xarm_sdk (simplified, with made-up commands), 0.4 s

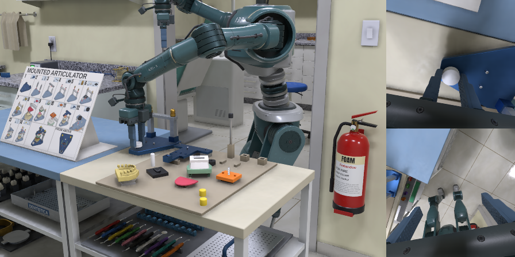R 398 -124 1191, 0 0 -100, 0 -100 0, 110. L 501 288 902, 0 0 -100, -64 -77 0, 31. Base. Camera 416 1707 1332, -7 -96 -26, -100 8 -2
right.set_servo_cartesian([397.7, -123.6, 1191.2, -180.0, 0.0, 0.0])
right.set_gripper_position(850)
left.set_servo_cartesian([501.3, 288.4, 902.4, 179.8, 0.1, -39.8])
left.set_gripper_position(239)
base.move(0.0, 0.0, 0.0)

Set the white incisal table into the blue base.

right.set_servo_cartesian([397.7, -123.7, 1191.2, -180.0, 0.0, 0.0])
left.set_servo_cartesian([501.6, 288.2, 893.1, 179.6, 0.2, -39.8])
left.set_gripper_position(0)
